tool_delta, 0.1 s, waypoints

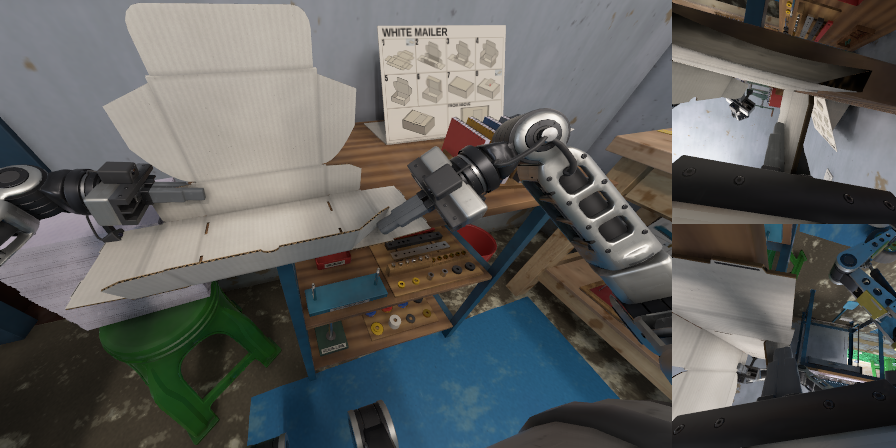R 79 237 259, -79 60 -12, 41 36 -84, 0. L -238 216 323, 95 17 26, -27 0 96, 3. Base. Head -15 42. Camera 1112, 0 67 74, 100 0 0

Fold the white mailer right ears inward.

R486467515481524474501 L501500501501500500499 B500500500 E503498
